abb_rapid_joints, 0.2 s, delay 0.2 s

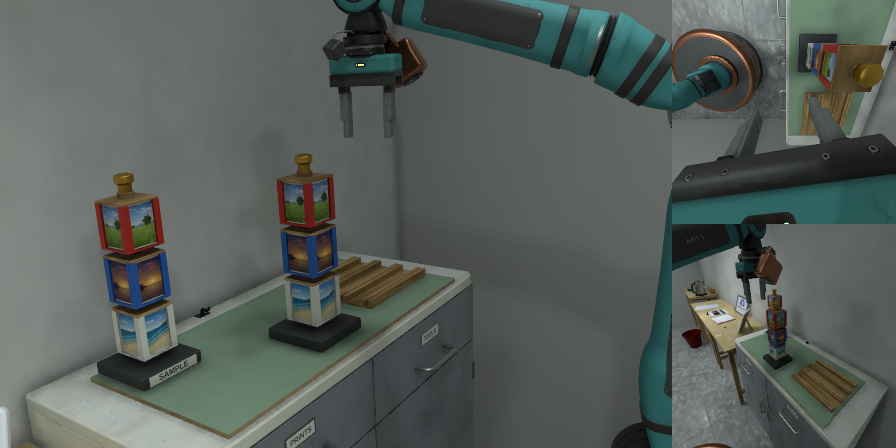R joints 6 -8 81 0 107 93, 530 -48 390, 0 0 -100, 99 -16 0, 60. Camera 311 1012 520, 25 -93 -26, -97 -24 -6
MoveAbsJ [5.9,-8.4,81.3,0.0,106.9,93.2], vmax, fine, tool0;
g_MoveTo 59.6;

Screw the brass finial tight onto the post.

Stop;
